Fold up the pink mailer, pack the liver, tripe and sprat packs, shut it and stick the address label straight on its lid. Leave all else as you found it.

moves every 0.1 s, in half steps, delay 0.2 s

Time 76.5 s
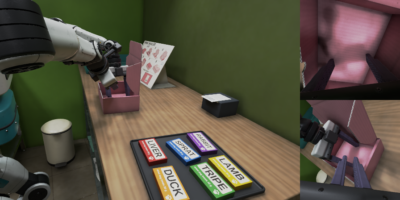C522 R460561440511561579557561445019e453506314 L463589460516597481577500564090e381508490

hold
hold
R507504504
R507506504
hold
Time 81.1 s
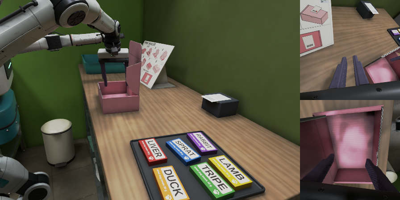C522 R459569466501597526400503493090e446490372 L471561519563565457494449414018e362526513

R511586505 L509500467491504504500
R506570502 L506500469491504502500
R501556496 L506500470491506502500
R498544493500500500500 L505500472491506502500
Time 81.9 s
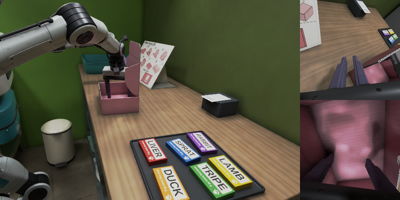C522 R461589469500597524400500501090e447501382 L473561511559562449492442419018e368528509

R502500501
R501500496500496500500 L501502498
R499496487500488500500 L505502489499502502500
R499494481500482500500 L509502480498504501500
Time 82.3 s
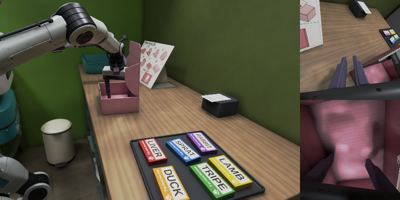C522 R461589469500597524400500501090e447501382 L473561511559562449492442419018e367527509

R499502481500482500500 L510500476496506501500
R498514485500486500500 L510502478496506501500
R499526489500492500500 L510504478498504501500
R500534492 L502504478498504501500
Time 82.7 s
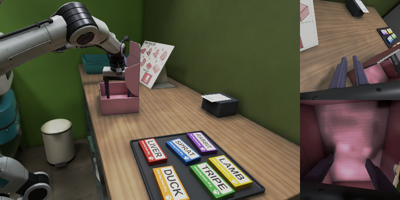C522 R460589466498597524401500490090e449501379 L474561508557562447490440420018e370528507

R500536492 L480504474
L464504472
L454504471
L454502471
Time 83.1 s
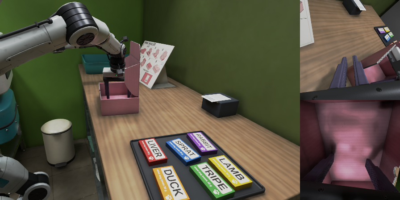C522 R460589465497597526401500487090e451502377 L471561504556561444488439422017e368528509

L457502466
L463502459
R500536492 L478502451
L495502447
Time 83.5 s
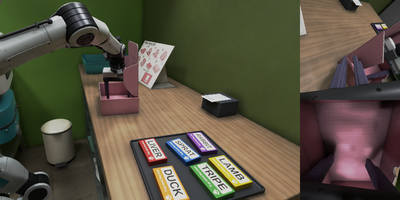C522 R460589465497596526401500487090e451502377 L462561497556561444489439421017e353529517

L513502450
L529502454
L543502462
L552502474
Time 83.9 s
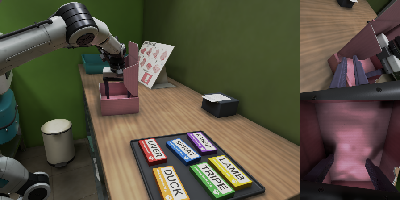C522 R460589465497597526401500487090e451502377 L461561487556561444489439421017e349529519

L556502484
L540502490
L493502486e486488507
L451500481e443488527
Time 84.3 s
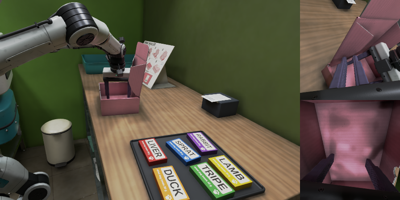C522 R460589465497597526401500487090e451502377 L471562481555562444489439422018e359529515

L426502489e421496533
L419502500e418504530
L416502505e413502525
L426502506e429502517
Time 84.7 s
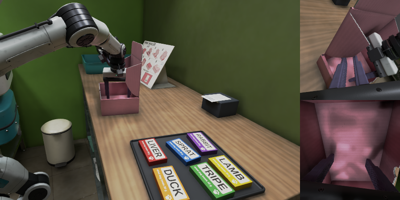C522 R460589465497597526401500487090e451502377 L459561478556561444488439421018e350527519

L462502504
L493502504
hold
hold
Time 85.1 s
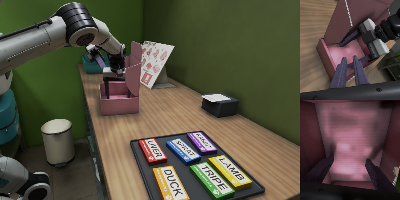C522 R460589465497597526401500487090e451502377 L447561478556561444488439422018e335528523

hold
hold
L505504503
L507506504
hold
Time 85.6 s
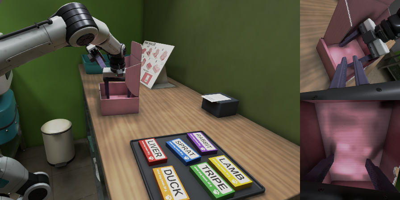C522 R460589465497597526401500487090e451502377 L447561479556561444488439422018e335528522

hold
R500530492 L501500502
R500502492496500499500 L501494502
R498464491496502499500 L502488501
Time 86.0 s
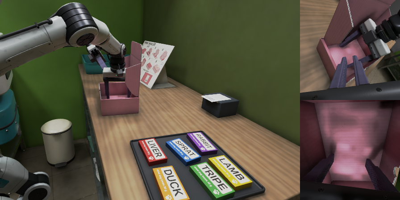C522 R460589465497597526401500487090e451502377 L447562479555561444488439422018e336528522

R491414496 L502484501
R482384489 L500482500
R470400463509494496500 L500482500
R459428434519488492500 L500484500
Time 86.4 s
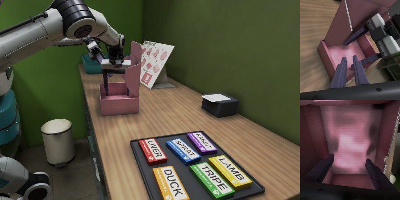C522 R459577463497597525401500488090e449497375 L448559479555561444488439422018e336527522

R453452409523484490500 L501482498
R452468407525482490500 L501484498
R468486442516488496500 L500492500
R489498480
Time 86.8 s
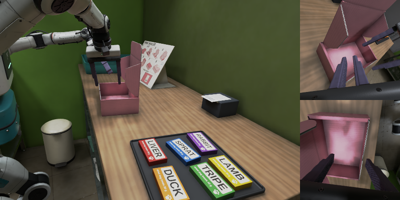C522 R450562448501592538403510479090e447484353 L448555479555561444488439422018e336526522

hold
hold
R500502500500500500500 L501500498
R500500500
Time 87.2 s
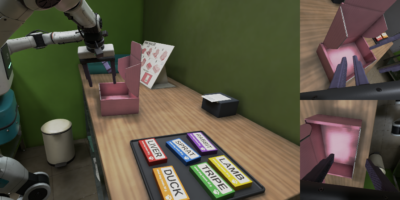C522 R447561443500591542403511477090e447483341 L448554479555561444488439422018e336525522

L499500498
hold
hold
R500502500 L500500500
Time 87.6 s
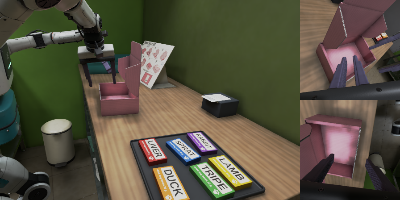C522 R447561443501591542403512477090e447483341 L447554479555561444488439422018e336525522

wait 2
B500500504
B500500515
B500500526
L498500501 B500500527
